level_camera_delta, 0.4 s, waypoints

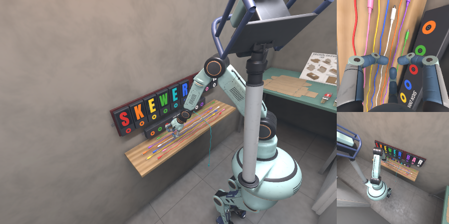R -58 788 881, -48 85 21, -32 -39 86, 23, tips 0 -19 133, 17 10 133, -16 10 133. Base. Camera 1661, -6 56 83, 99 10 0

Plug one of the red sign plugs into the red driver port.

R432514390488473458501t500499500i500500500m500500500 B500500500
